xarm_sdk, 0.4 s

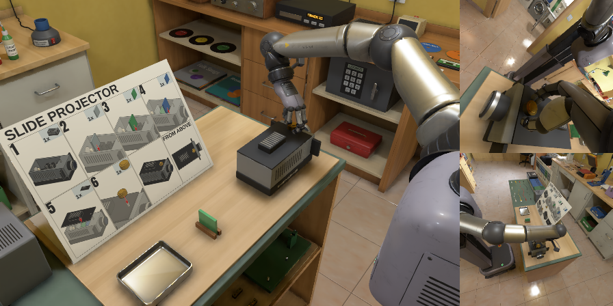R 450 -354 922, 1 -1 -100, -86 51 -1, 36, tips 12 15 104, 20 64 105, 6 63 105, -8 34 55. Base. Camera 101 423 1483, 45 -65 -62, -82 -57 0
arm.set_servo_cartesian([450.1, -354.4, 921.9, -179.5, 0.0, -120.4])
arm.set_gripper_position(378)
arm.move_thumb(12.2, 15.1, 104.3)
arm.move_index(20.1, 63.6, 104.9)
arm.move_middle(5.6, 63.4, 105.4)
arm.move_ring(-8.5, 33.7, 55.2)
base.move(0.0, 0.0, 0.0)

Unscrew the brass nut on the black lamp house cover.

arm.set_servo_cartesian([449.8, -354.8, 921.5, -179.8, -0.2, -182.4])
arm.set_gripper_position(376)
arm.move_thumb(12.3, 14.8, 104.3)
arm.move_index(20.1, 63.0, 105.0)
arm.move_middle(5.6, 63.1, 105.3)
arm.move_ring(-8.5, 33.8, 55.2)
base.move(0.0, -0.2, 0.0)
